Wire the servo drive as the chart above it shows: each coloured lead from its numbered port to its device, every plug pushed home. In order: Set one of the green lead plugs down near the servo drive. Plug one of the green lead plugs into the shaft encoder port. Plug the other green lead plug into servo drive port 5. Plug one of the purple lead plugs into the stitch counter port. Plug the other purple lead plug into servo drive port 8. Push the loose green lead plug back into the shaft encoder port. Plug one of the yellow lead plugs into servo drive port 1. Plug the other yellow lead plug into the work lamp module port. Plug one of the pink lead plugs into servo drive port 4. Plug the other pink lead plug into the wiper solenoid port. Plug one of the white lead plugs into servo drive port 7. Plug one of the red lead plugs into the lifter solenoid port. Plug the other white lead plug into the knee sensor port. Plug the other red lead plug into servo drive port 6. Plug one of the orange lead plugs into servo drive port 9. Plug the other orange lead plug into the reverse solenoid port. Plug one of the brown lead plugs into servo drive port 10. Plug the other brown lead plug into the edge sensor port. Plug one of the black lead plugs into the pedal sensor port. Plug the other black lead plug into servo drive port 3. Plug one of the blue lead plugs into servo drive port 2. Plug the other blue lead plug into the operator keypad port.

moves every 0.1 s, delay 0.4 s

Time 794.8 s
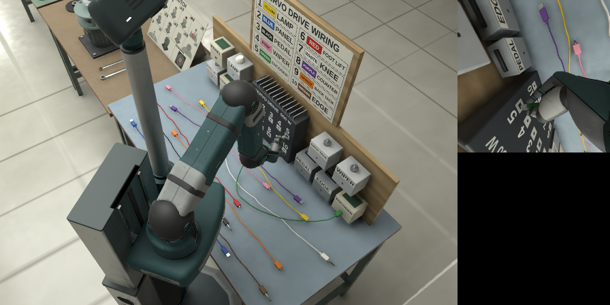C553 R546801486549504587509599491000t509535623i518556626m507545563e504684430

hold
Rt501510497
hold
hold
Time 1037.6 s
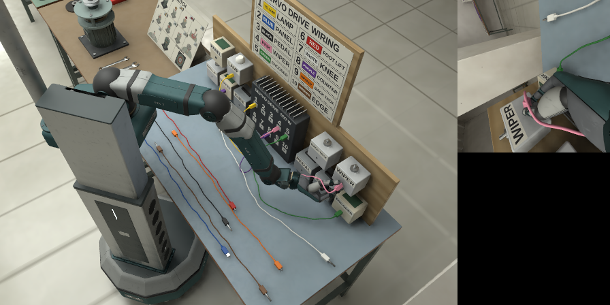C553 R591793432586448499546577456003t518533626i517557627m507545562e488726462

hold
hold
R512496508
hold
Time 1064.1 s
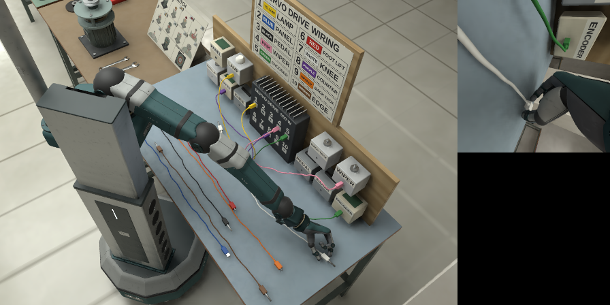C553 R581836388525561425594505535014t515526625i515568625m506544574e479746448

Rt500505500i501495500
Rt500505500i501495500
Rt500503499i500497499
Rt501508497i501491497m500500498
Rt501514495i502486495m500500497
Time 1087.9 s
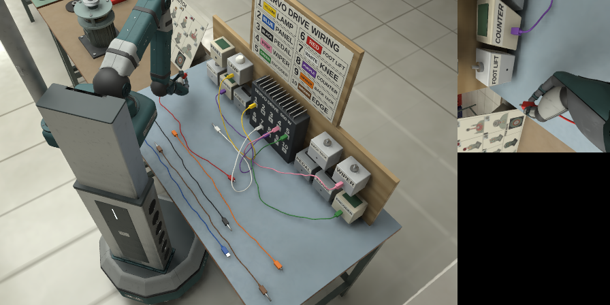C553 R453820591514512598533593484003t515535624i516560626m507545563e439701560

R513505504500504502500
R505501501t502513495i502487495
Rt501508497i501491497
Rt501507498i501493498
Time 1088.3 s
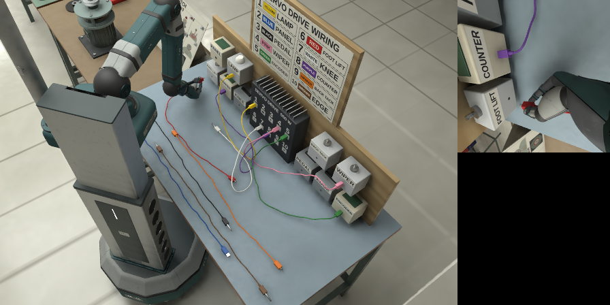C553 R468826594534512593516597482003t515535624i516560626m507545563e446704557

hold
hold
Rm499500501
hold
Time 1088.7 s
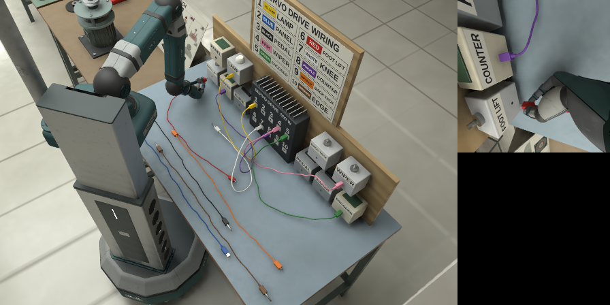C553 R469826594534512593516597482003t515534624i516560626m507545563e446704557

hold
R503499502496499501500
R506498505492499502500
R508498506492499502500i500492497
R508499506494499501500
R508500505497500501500
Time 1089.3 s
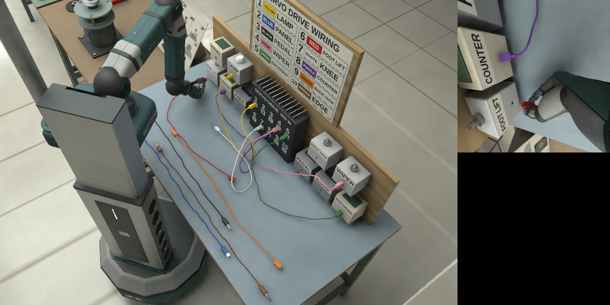C553 R469826594534513593516597481003t515534624i516561626m506545564e446703557

R507500505i501493498
R506500504500501500500
R505500503
R503500502
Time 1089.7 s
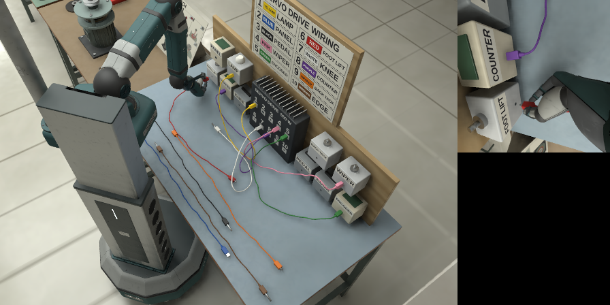C553 R472826596532523592514595472003t515534624i515561625m506545564e447699555

Rt502509498i501491498
Rt503510497i502489497m500500499
Rt503512496i502487496
Rt503513496i502486495
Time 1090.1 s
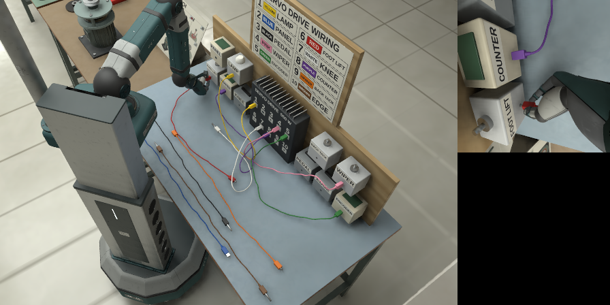C553 R474826598533523592513595471003t514534624i515561625m506545564e447699555

Rt503514495i502484494
Rt504518494i504481493
Rt505526489i505474488
Rt505527489i505473488
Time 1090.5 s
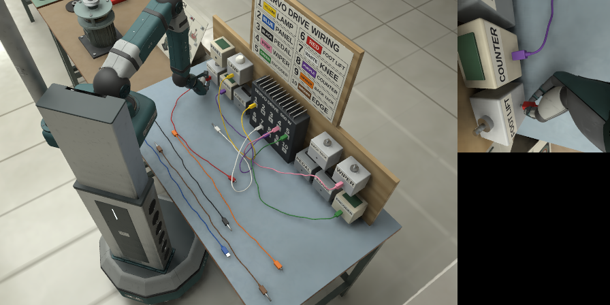C553 R474826598533523592513595471003t514535624i515561626m506545563e447699555

R501499502499501501500t505527488i504472487
R501498502498501502500
R502497504498501503500
R503498505498502503500
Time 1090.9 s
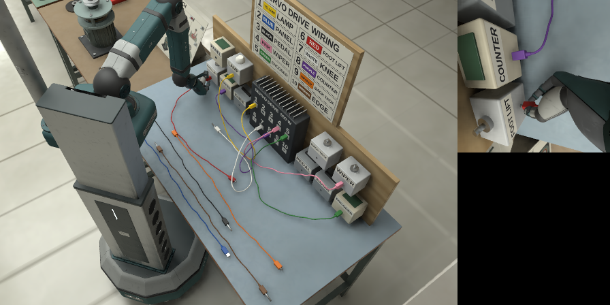C553 R474826598533523592513595471002t515535624i516560625m506545563e447699555

R505498506498502503500
R506497507498501502500
R507498508499501501500
R509499508
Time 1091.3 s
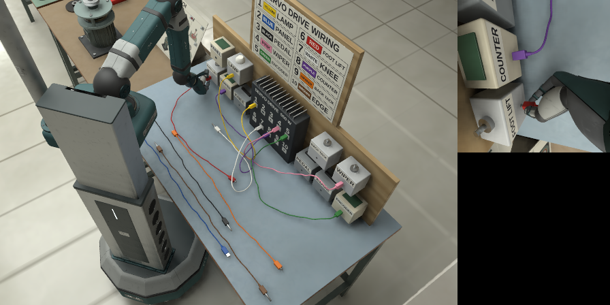C553 R475825598533527590510594468001t514536624i516560625m506545563e447696554

R510499509
R509499509501501500500
R508498509501501500500t505525489
hold
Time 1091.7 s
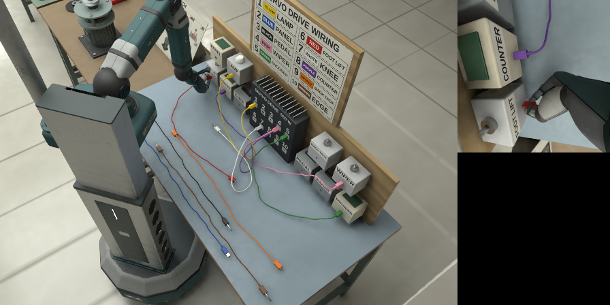C553 R476825599534530589506594466001t514536623i515561625m506545563e447695553

hold
hold
R503500503t506521492i505475490
R499500500501499499500t503509497i502489497
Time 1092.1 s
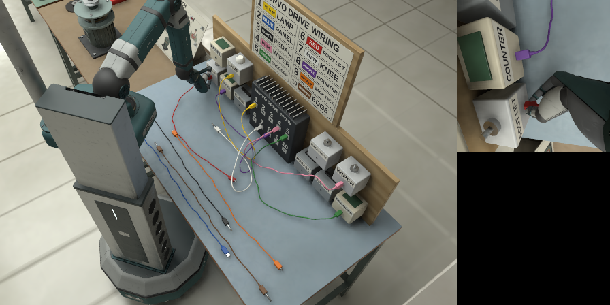C553 R477825599535531589505594465000t511538623i515561626m506545563e447695553

R499500499t500499500i500501500
R498499498t499498500i500503500
R494497490t499496500i500504500
R490494481t501491500i500505499m500499504
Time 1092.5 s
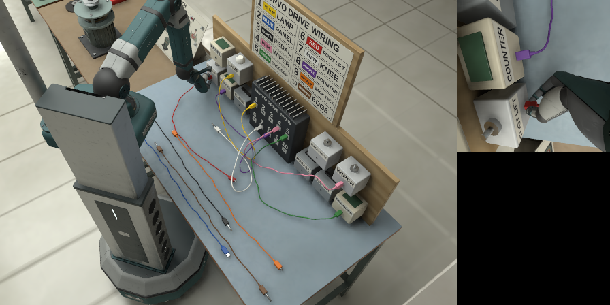C553 R476825599535531589505594465001t511537623i515562626m506545563e447695553

R486491474t503492501
R484488470498498499500i500501500m500498505
R479484464494493497500t502498501i500499500m500500506
R476480459491489496500
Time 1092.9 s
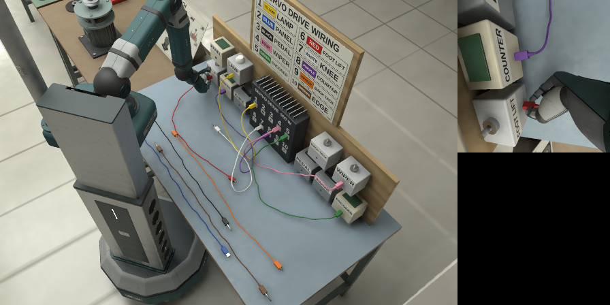C553 R474823595534530589506594466008t511532623i515567626m506544564e447693553

R485478452488489495500t501499500m500500503
R499479446486491496500m500500502
R516482443485496498500m500500502
R529484442485500500500m500500502
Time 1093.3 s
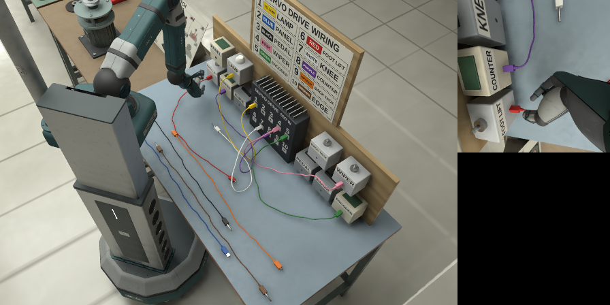C553 R466818582529535589511591461014t514527624i515568626m506543570e445684548

R535485441486503501500m500501502
R536487441488504502500
R537487440491506501500
R537488438493507499500
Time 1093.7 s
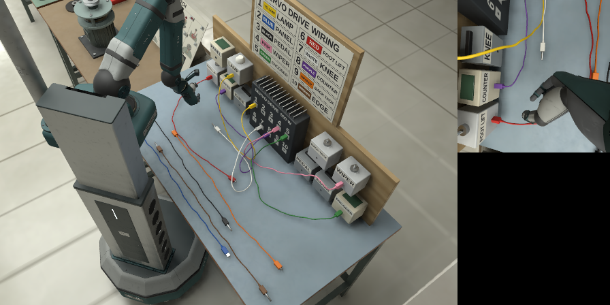C553 R469809555522554581520579442014t515526624i515568625m506543573e451671532

R536489437494508498500
R534489437495509497500
R529489439496508496500
R523490443496507496500
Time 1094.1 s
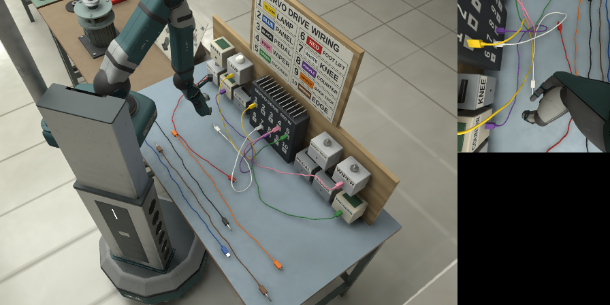C553 R482805534526564572514571431015t515526624i515568625m506544574e456663511

R517493456496505497500
R512496469497503498500
R507498482
R503499492
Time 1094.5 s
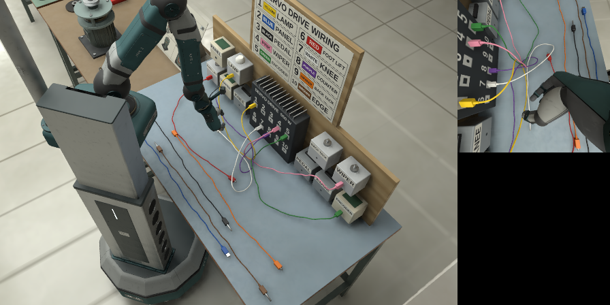C553 R495800509537567564510566425015t515526624i515568625m506544574e457659494

R501500497500501500500
hold
hold
hold
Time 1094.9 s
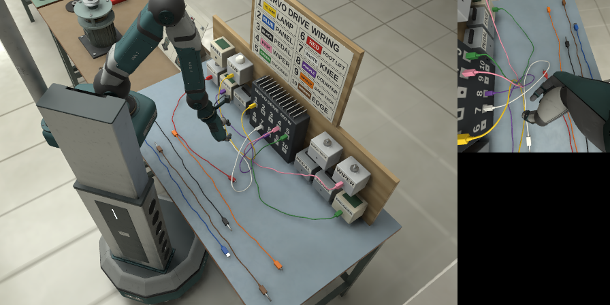C553 R499798498540568561508563423015t515526624i515568625m506544574e457658489

hold
B498500503
B491500509
B482500517
B472500522
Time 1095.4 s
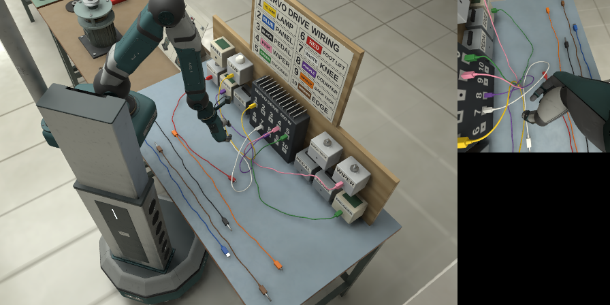C553 R499798498541568560508563423015t515526624i515568625m506544574e457659488

R500499499 B463500527
B455499535
B449499544
B443499550
